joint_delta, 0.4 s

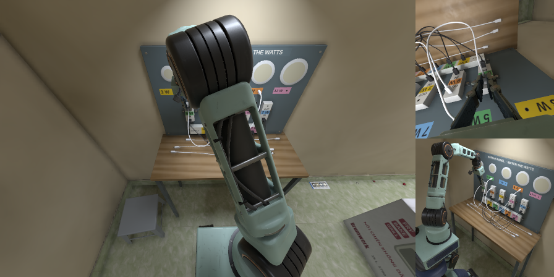R joints -41 31 -25 82 7 50 18, 626 224 267, 36 1 -93, 0 100 1, 11. Torso joints 307. Base. Camera -3 133 684, 69 -1 -72, -2 -100 0

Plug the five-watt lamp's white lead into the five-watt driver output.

R513523502468505501499489 B500500500
